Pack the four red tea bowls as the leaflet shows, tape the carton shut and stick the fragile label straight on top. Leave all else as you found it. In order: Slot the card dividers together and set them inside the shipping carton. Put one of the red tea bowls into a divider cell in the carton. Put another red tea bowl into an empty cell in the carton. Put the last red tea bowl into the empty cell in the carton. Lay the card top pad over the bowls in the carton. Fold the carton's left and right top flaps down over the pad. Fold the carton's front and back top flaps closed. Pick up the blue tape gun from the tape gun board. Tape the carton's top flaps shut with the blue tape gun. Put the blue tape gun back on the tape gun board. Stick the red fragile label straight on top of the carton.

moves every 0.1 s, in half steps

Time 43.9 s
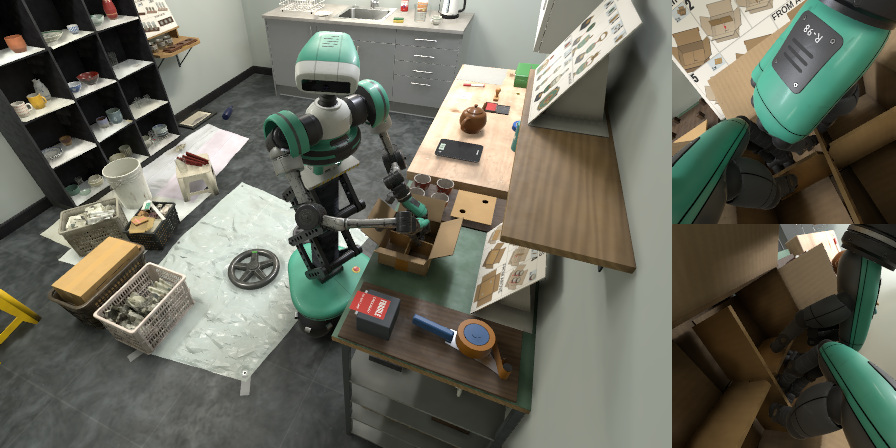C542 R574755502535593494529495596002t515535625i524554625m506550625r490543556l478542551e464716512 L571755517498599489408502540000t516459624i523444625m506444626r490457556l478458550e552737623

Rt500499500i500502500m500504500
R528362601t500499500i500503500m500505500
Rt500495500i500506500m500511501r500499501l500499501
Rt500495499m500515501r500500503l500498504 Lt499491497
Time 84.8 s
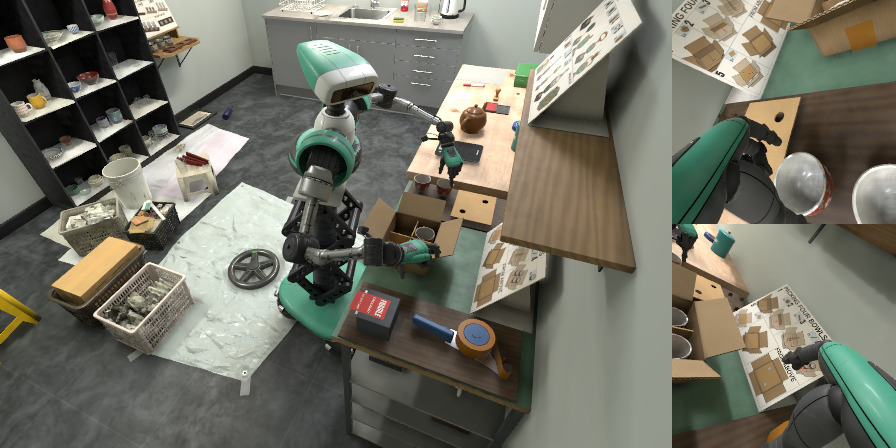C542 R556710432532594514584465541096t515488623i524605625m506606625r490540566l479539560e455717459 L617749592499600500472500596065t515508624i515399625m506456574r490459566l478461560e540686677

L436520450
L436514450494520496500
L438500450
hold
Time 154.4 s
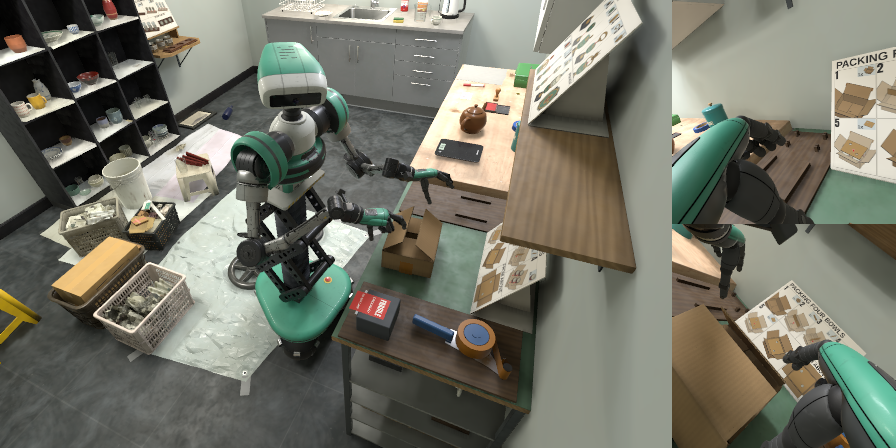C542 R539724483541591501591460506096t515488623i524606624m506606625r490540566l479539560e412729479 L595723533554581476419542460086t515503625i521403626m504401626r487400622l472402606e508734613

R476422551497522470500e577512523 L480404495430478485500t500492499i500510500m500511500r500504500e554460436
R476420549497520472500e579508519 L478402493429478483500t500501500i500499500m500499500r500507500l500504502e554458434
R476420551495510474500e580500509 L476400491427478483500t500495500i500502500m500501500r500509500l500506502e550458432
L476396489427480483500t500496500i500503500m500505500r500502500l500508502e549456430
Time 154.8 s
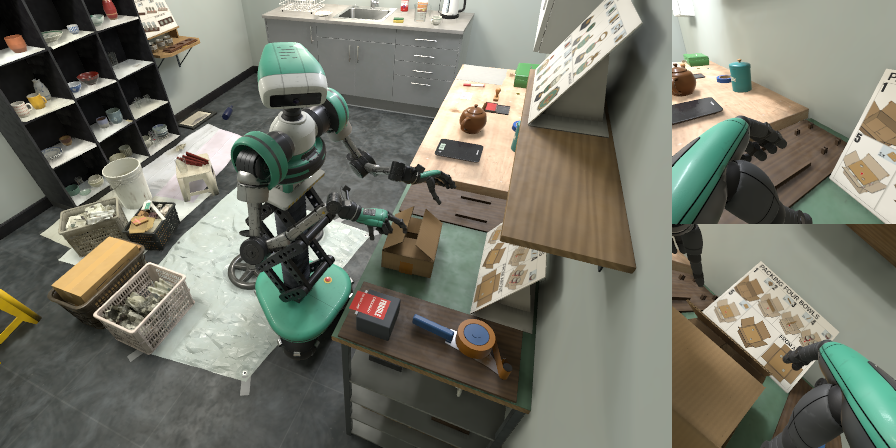C542 R540724482543590494589457487096t515488623i524606624m506606625r490540566l479539560e412734485 L601724534561571466434521428075t515497625i521408626m504406626r487409622l472409608e511732612

L475396485427480483500t500491499i500509499m500511499r500505500l500508501e553454430
L473392483427482481500t500491500i500509500m500512500r500509500l500506500e553452430
L467390481443494480500t500501500i500499500m500501500r500507500l500501500e544456432
L457386476t500495500i500501500m500502500r500507500l500503500
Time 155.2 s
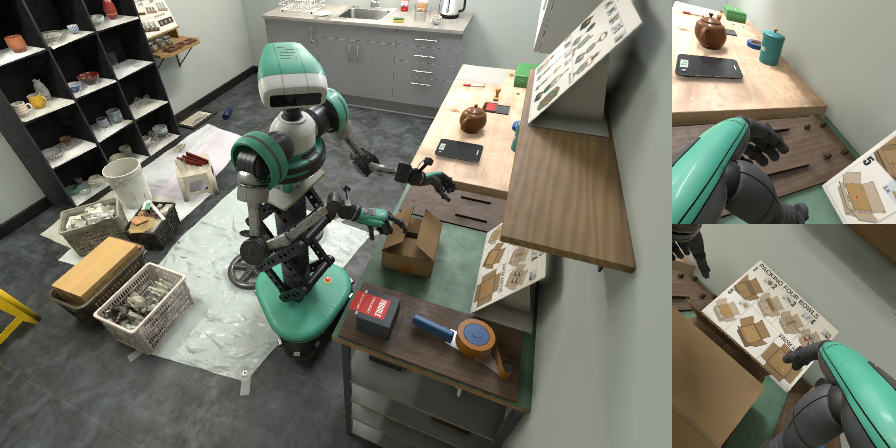C542 R540724482543590493589457487096t515488623i524606624m506606625r490540566l479539560e412734486 L606725536569562462451500413061t515491625i521414626m504416625r487417622l472415609e515730610

R474418557 Lt500497500i500504500m500504500r500503500l500502500
Li500504500r500503500
Lt500498500i500504500r500501500
Lt500496500i500501500
Lt500499500i500501500
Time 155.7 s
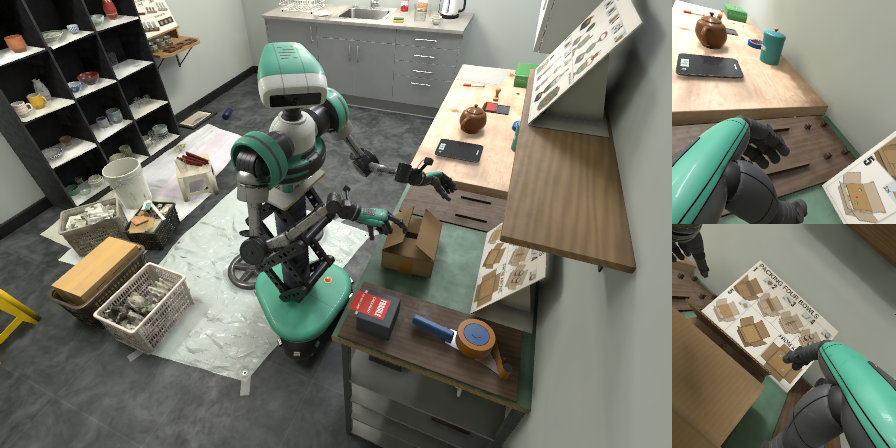C542 R540724482543590493589457487096t515488623i524606624m506606625r490540566l479539560e412734485 L605725536569562462451500413050t515485625i521420626m504421625r488420622l472418609e515730610

L449382474i500501500
hold
hold
hold
B500498500
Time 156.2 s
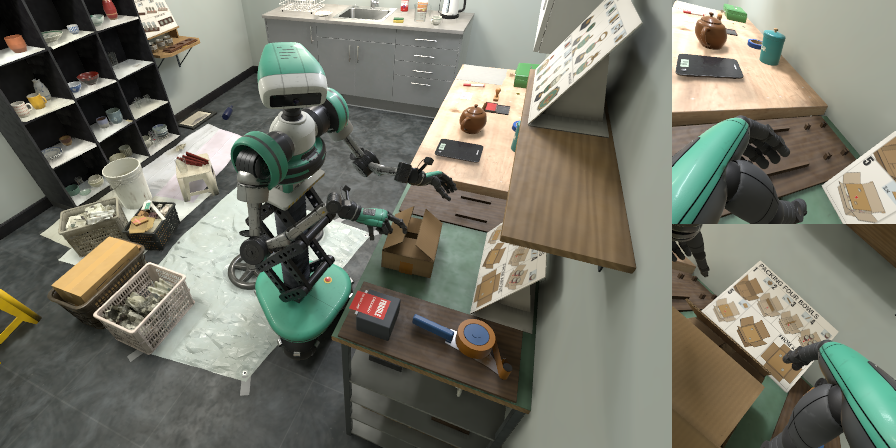C542 R540724482543590493589457487096t515488623i524606624m506606625r490540566l478539560e412734485 L605725536569562462451500413050t515486625i521420626m504421625r488420622l472418609e515730610

B502493500
B506486499
B509478498
B512470498
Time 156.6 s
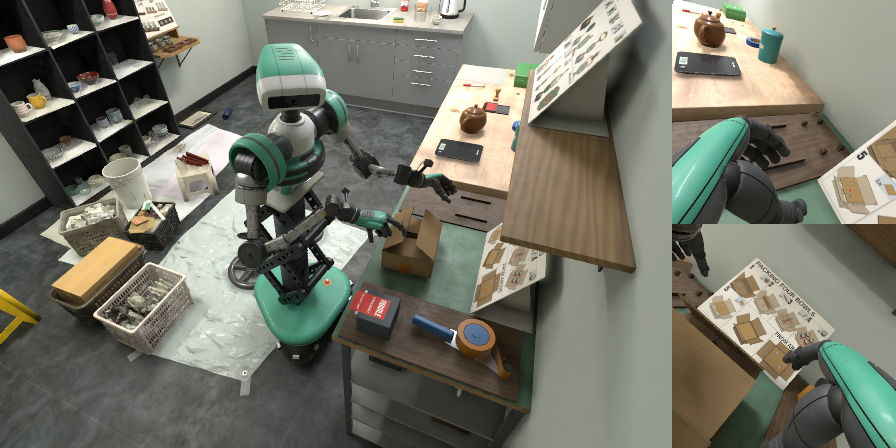C542 R538723476543590493589457487096t515488623i524606624m506606625r490540566l479539560e411734480 L604725530568562461451500413050t515486625i521420626m504421625r488420622l472418609e514730604

B515463498
B518457498
B520451497
L451388472 B522446497
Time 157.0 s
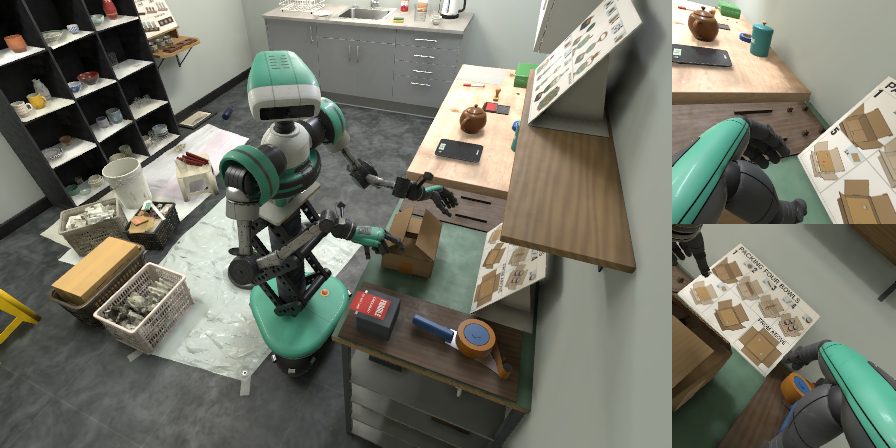C542 R534723456543590493589456487096t515488623i524606624m506606625r490540566l479539560e407734460 L600725509568562461450500413050t515486625i521420626m504421625r488420622l472418609e511730584

R476424551 B524441497
B526438496
B526435496
R478426553 L453390474 B526434496
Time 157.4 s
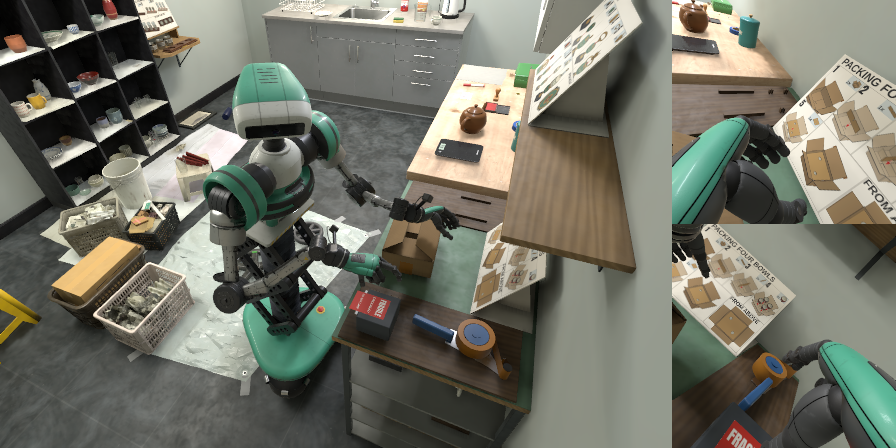C542 R528723427543590492589456486096t515488623i524606624m506606625r490540566l479539560e401734433 L595724479568561460449500414050t515486625i521420626m504421625r488420622l472418609e506730555

R480428553 L453392476 B527434496
L455398476 B527435496
R486436546495490482500 L461404477477514483500 B526436496
R486440542 L463408479 B524439496
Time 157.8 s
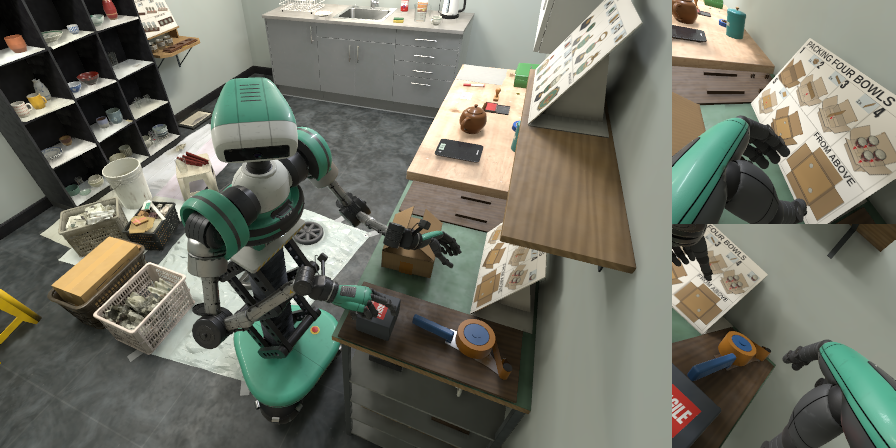C542 R520722397544589492588455486096t515488623i524606624m506606625r490540566l479539560e395734403 L587723447568560457447499415050t515486625i521420626m504421625r488420622l472418609e501730524

R485444541495490484500 L463412481481512483500 B523443497
R487446540495492486500 L465418483 B521448497
R497460530496494490500 L479434485484510487500 B518453497
R514492506500498498500 L501470486490506496500 B515459497
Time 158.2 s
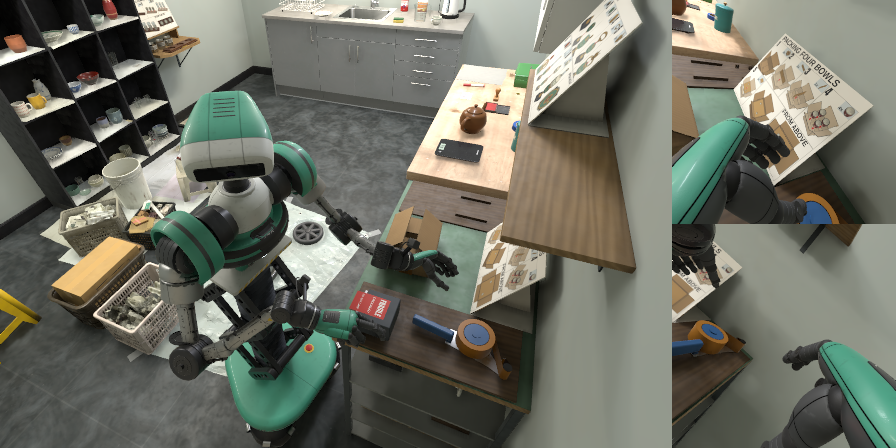C542 R511715376550586491586450488096t515488623i524606624m506606625r490540566l479539560e392733378 L577715421569554452444498417050t515486625i521420626m504421625r488420622l472418609e497728496

R527526481502502506500 L522508487500500502500 B513466497
R533552461504506512500 L540548491510496508500 B510475497
R538562453505506514500 L550572498514492512500 B507484496
R535548469506506512500 L552580514513490514500 B506490500
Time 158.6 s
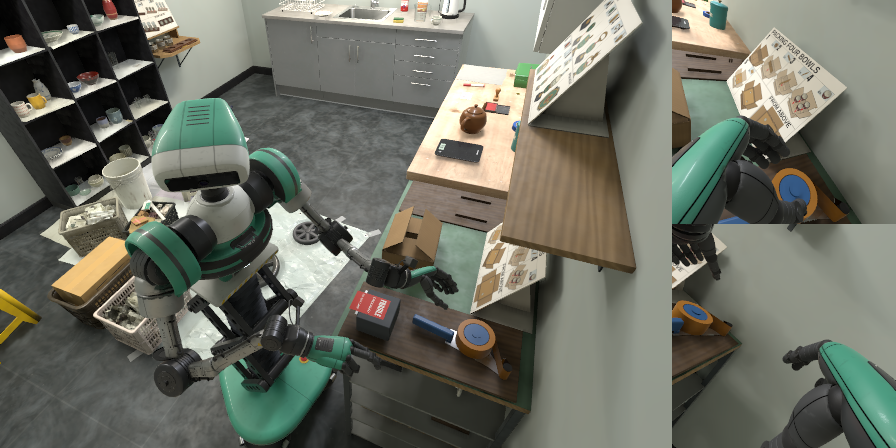C542 R509721359545589491587454485096t515488623i524606624m506606625r490540566l479539560e394732365 L575718407568557454445499417050t515486625i521420626m504421625r488420622l472418609e496726478

R520522489 L534554513510494510500
L506516510504500502500
hold
hold
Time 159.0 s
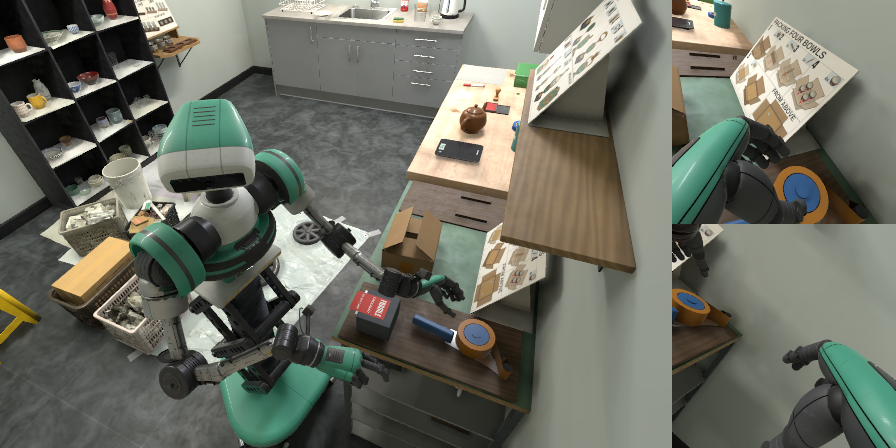C542 R512724357543590492588457483096t515488623i524606624m506606625r490540566l479539560e395732364 L580725408567562458447500415050t515486625i521420626m504421625r488420622l472418609e496725477

L498500498
R502502498
hold
hold
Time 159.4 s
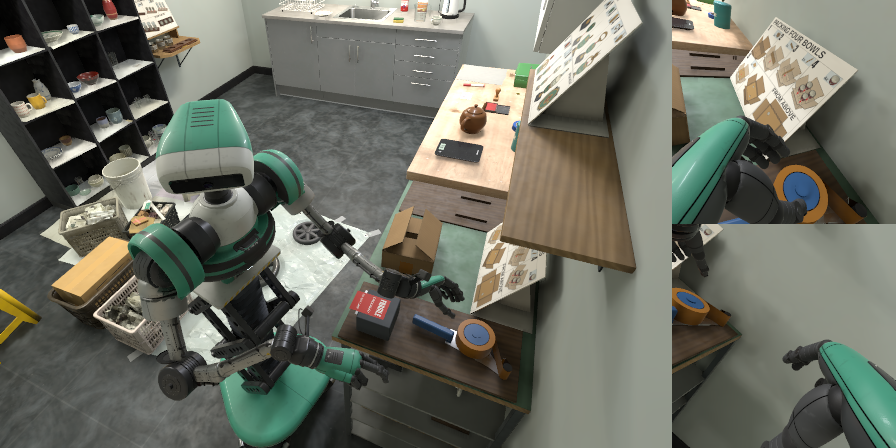C542 R512724356542590492589457483096t515488623i524606624m506606625r490540566l479539560e395732364 L580725407566562458447500415050t515486625i521420626m504421625r488420622l472418609e496725476

hold
hold
L498536502
L500572504
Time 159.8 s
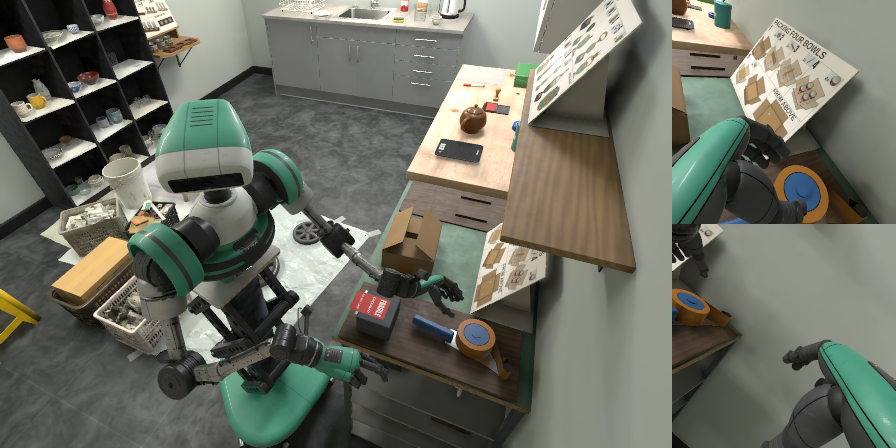C542 R511724356543590492588456483096t515488623i524606624m506606625r490540566l479539560e395732364 L580727407567562458447500415050t515486625i521420626m504421625r488420622l472418609e495726477

L500588504500502500500
L498586506
L498582506e488510510
L498578504t500497500i500503500m500503500r500503500l500503500e492506506
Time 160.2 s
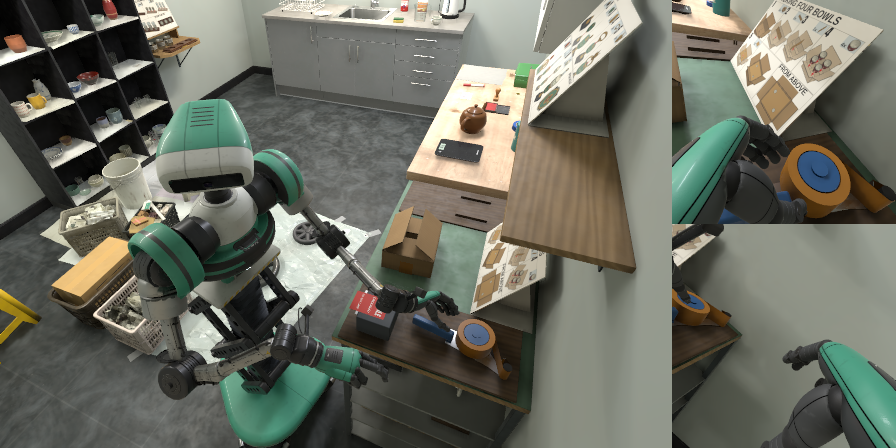C542 R512724357543590492588457483096t515488623i524606624m506606625r490540566l479539560e395732364 L580746408566562457446500416050t515486625i521420626m504421625r488420622l472418609e491730480

L498564502t500496500m500501500
L496550502t501487498i500507499m500504499r500505500l500505500
L498540502t500497500i500504500m500504500r500504500l500504500
L498536502t500493499i500505500m500503500
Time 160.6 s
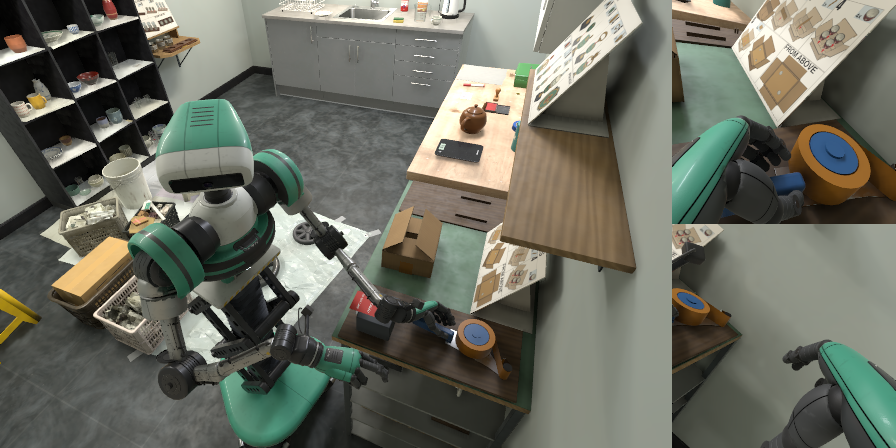C542 R512724356543590492588457483096t515488623i524606624m506606625r490540566l479539560e395732364 L580758408566562457446500416036t516477624i520427625m504425625r488425622l472423609e489731480

L498520502t501485496i500510498m500505499
Lt500502500i501499500m500501500
Lt499506501
L500502502t499506502i500500501m500501501r500503500l500504500
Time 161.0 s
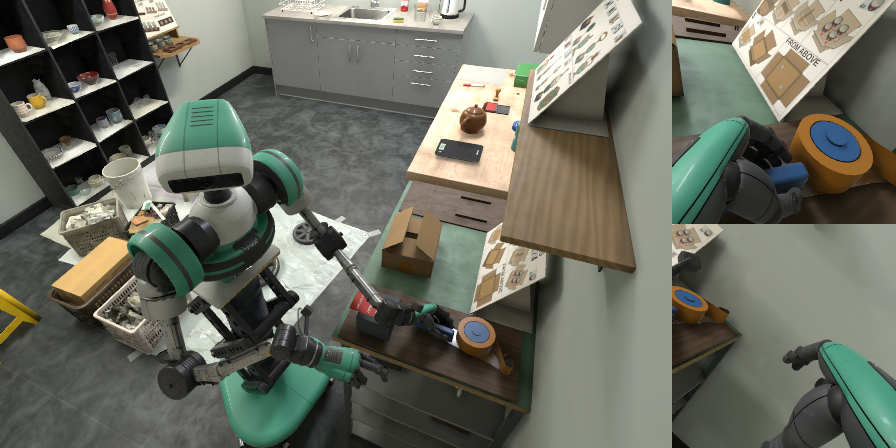C542 R511724356543590492588457483096t515488623i524606624m506606625r490540566l479539560e395732364 L580761408566562458446500416034t515477624i521428625m504427625r488426622l473424609e489731479

Lm500504500r500505500l500506500
Li500505500m500505500r500505500
Li500505500m500505500r500505500l499505500
Li500505500m500505500r500505500l499505500
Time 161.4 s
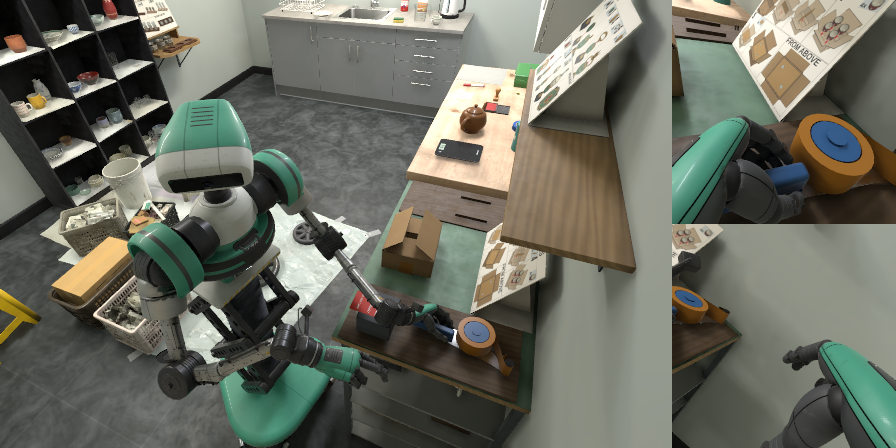C542 R511724357543590492588457483096t515488623i524606624m506606625r490540566l479539560e395732364 L580761408566562458446500416030t515478625i521434626m504432625r488432622l473430609e489731479

Li500506500m500505500r500505500l499505500
Li500506500m500505500r500505500l499505500
Li500506500m500505500r500506500l499505500
Li500500499m500505500r500506500l499505500
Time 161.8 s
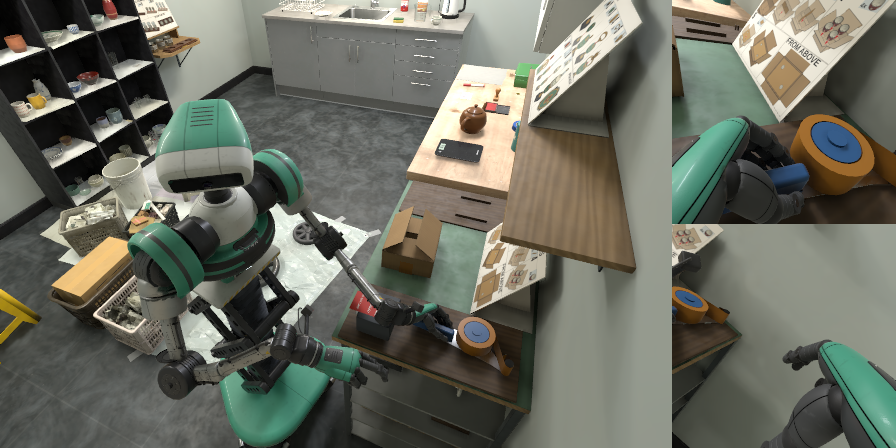C542 R512724357543590492588457483096t515488623i524606624m506606625r490540566l479539560e395732364 L580761408566562458446500416024t515478625i521439626m504439625r488439622l473436609e489731479

Lm500505500r500506500l499505500
Lt500492499i500505499m500501499r500506500l499506500
Lt501481496i499512498m500503498r500503499
Lt503470490i499517494m500506496r501505498
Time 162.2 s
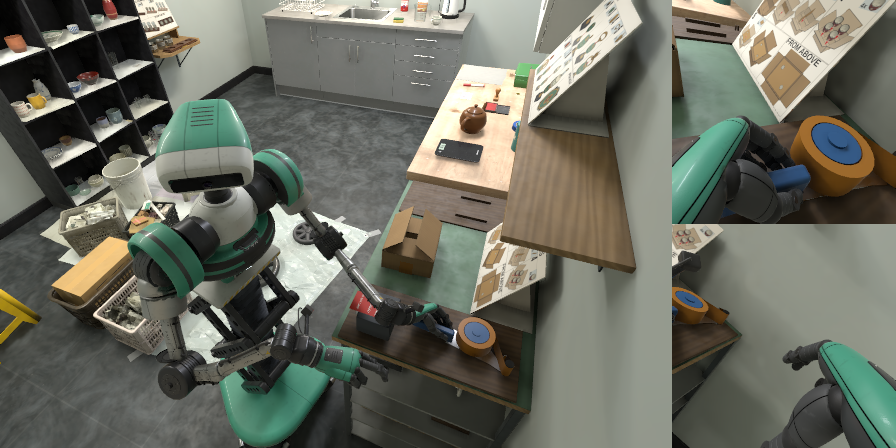C542 R512724357543590492588457483096t515488623i524606624m506606625r490540566l479539560e395732364 L580761408566562458446500416018t515475625i521441626m504441625r487443623l473443609e489731479

Lt504464485i499520491m500509495r501508497
Li499520491r501507497
Lt503464485i498522491m501510496r501507497l499503500
Lr501507497
hold
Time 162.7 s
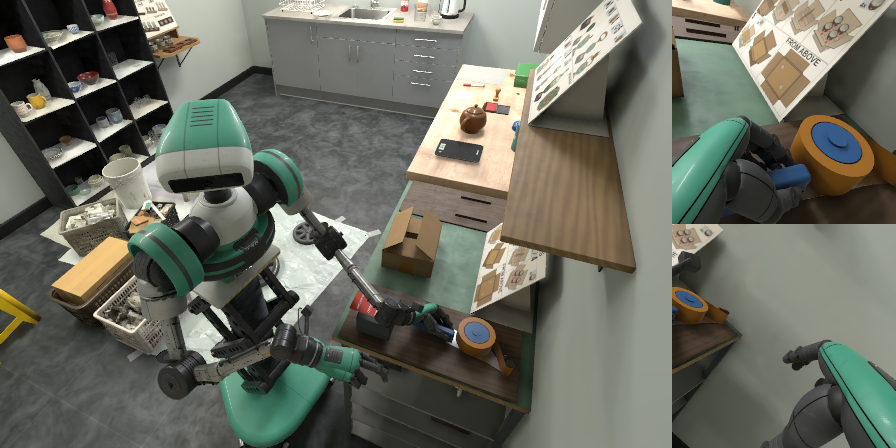C542 R512724357543590492588457483096t515488623i524606624m506606625r490540566l479539560e395732364 L580761408566562458446501416016t516473624i523442626m505442625r487444622l474446609e489731479

hold
L498476500t503463484l498499501
L498452498
L500434500i496522490m500509496l500501500
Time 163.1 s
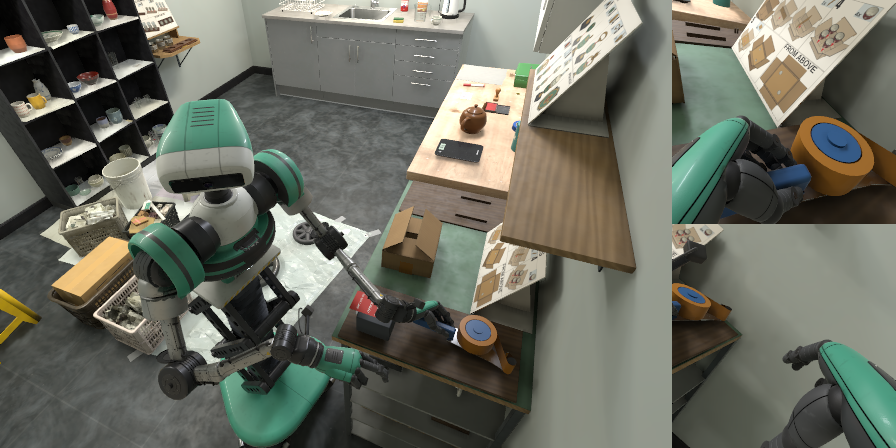C542 R512724356542590492588457483096t515488623i524606624m506606625r490540566l479539560e395732364 L580755408565563458446500416016t516473624i523442626m505443625r487444622l472445610e489731479

L496432502498502498500e514492505
L494436502502506498500e516492509
L494440504506510498500e516492511
L490448504512516498500
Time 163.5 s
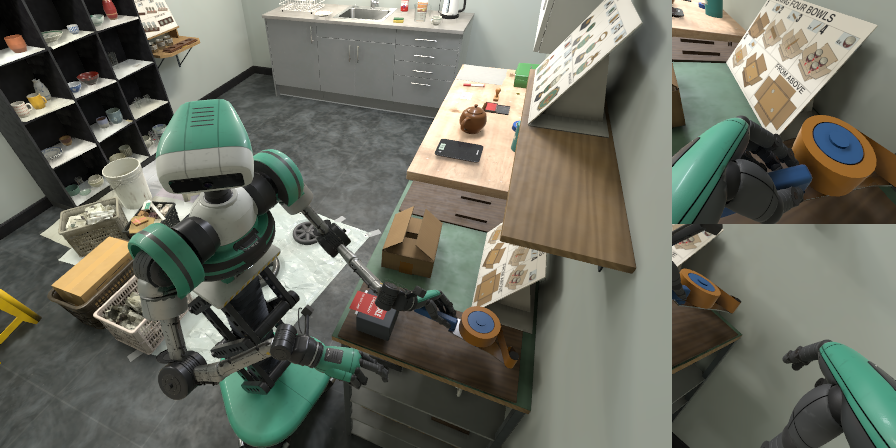C542 R512724356543590492588457483096t515488623i524606624m506606625r490540566l478539560e395732364 L579743408563564456441502419016t517474625i526443626m505443625r487445622l473447609e492730481

L488450504516520501500
L486454503518524501500i494522490m500508497
L486452503520528501500
L484454503522528501500
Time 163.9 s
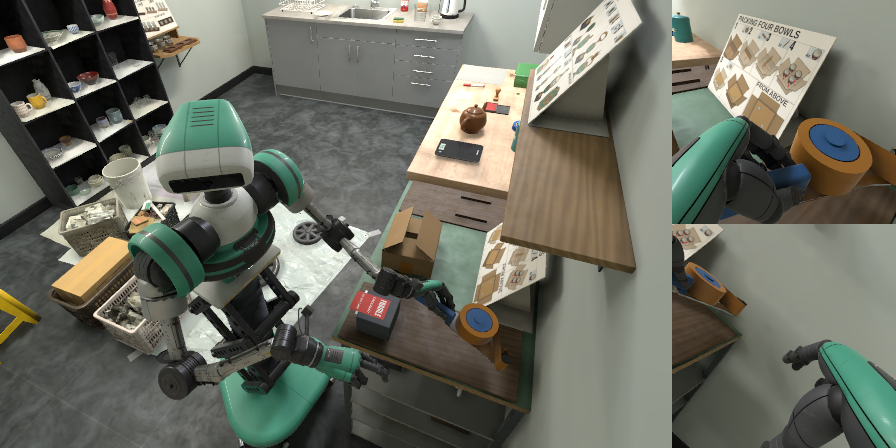C542 R512724356543590492588457483096t515488623i524606624m506606625r490540566l479539560e395732364 L576734409553573456427512433016t517473624i521441626m505443625r487445622l473447609e495728486

L484454503522528501500
L484454503520528503500t501464485i499525488m500508496
L484454503520528503500e525480521
L484454503520528501500e527476519
